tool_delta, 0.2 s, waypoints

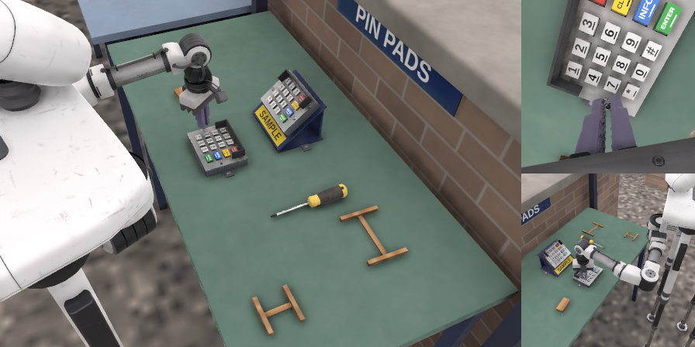R -147 849 975, 1 100 1, -52 1 -86, 8. Base. Camera 913, 1 73 68, 100 -1 0

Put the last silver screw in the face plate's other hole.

R561542500499501546492 B500500500
